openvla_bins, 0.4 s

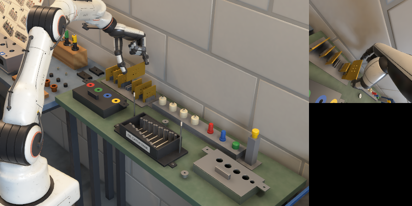R -79 -158 1924, 27 93 24, 73 -36 58, 66, tips 22 8 177, 22 125 178, 9 64 89, -14 60 80, -31 59 73. Base. Camera 1059, 2 -84 -54

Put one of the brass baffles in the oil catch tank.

164 162 74 128 128 128 95 128 128 128 128 128 128 128 128 128 128 128 128 128 128 128 128 128 128
